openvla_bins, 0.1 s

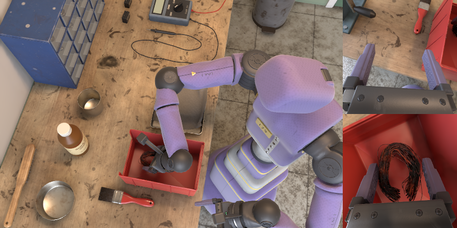R -62 142 1067, -48 9 87, 46 -82 34, 61. L 78 279 896, -84 24 48, -3 -92 39, 68. Camera 1110, -1 -39 -92

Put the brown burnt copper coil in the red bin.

128 132 136 128 128 128 220 128 128 128 128 128 128 255
